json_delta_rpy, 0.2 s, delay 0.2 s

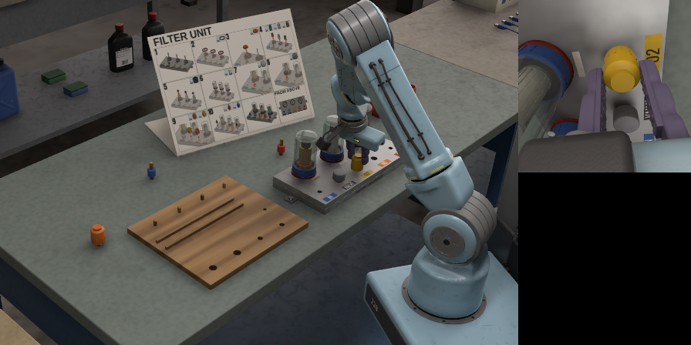R 80 -443 916, -16 -10 -98, -55 83 1, 28. Base. Camera 802 1040 1918, -26 -80 -55, -96 29 4

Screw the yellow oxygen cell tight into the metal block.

{"arm": {"position": {"x": 1.2, "y": -1.2, "z": 0.6}, "rotation": {"roll": -0.1, "pitch": -0.3, "yaw": 0.8}, "grip": 0.54}}
